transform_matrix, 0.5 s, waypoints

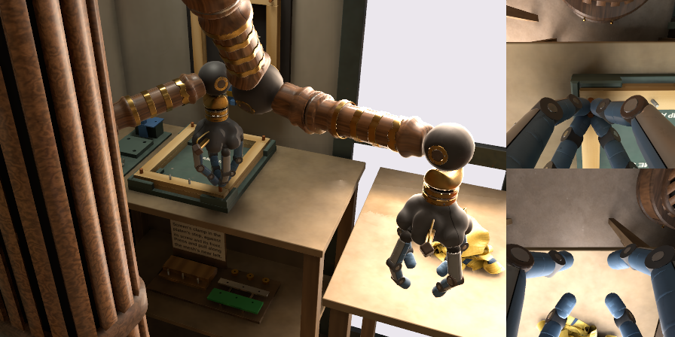R 267 -607 137, 0 0 -100, 63 77 0, 65, tips 0 -42 179, 42 0 179, 0 42 179, -42 0 179. L 455 -29 81, 0 0 -100, -77 64 0, 6, tips 0 13 179, 13 0 180, 0 -13 179, -13 0 179. Base. Camera -626 -723 895, 75 41 -52, 48 -88 -1
right matrix: -0.773 0.634 -0.002 0.267 0.634 0.773 -0.002 -0.607 0.001 -0.003 -1.000 0.137; gripper: 0.065; thumb: 0.000 -0.042 0.179; index: 0.042 0.000 0.179; middle: 0.000 0.042 0.179; ring: -0.042 0.000 0.179
left matrix: -0.637 -0.770 -0.002 0.455 -0.770 0.637 -0.002 -0.029 0.003 0.000 -1.000 0.081; gripper: 0.006; thumb: 0.000 0.013 0.179; index: 0.013 0.000 0.180; middle: 0.000 -0.013 0.179; ring: -0.013 0.000 0.179
base: 0.000 0.000 0.000

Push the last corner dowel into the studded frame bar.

right matrix: -0.773 0.634 -0.002 0.267 0.634 0.773 -0.001 -0.607 0.000 -0.002 -1.000 0.137; index: 0.041 0.000 0.179
left matrix: -0.637 -0.771 -0.001 0.455 -0.771 0.637 -0.001 -0.028 0.002 0.000 -1.000 0.094; gripper: 0.019; thumb: 0.000 0.019 0.178; index: 0.020 0.000 0.179; middle: 0.000 -0.020 0.179; ring: -0.019 0.000 0.178
